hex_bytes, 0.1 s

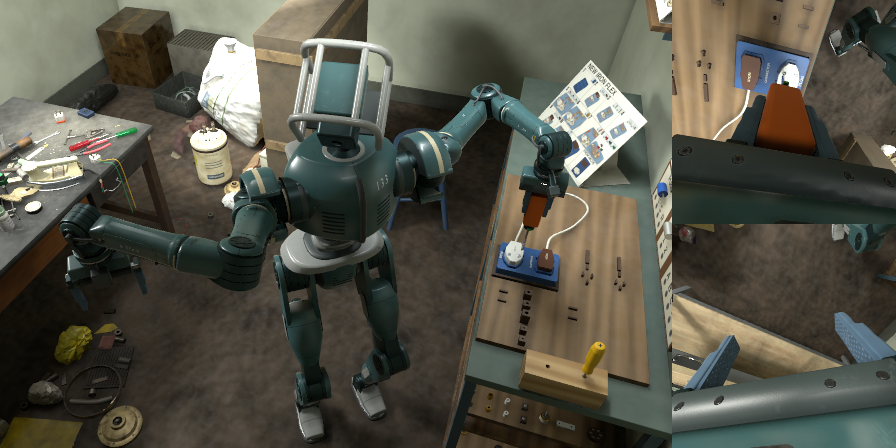R -473 907 734, 0 100 0, 94 0 35, 110. L 525 986 1085, 1 100 -1, -94 1 33, 42. Base. Camera 1253, 0 69 72, 100 0 0

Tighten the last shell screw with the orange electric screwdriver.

8008008008008008000007FA80582880580D800B5D800800800
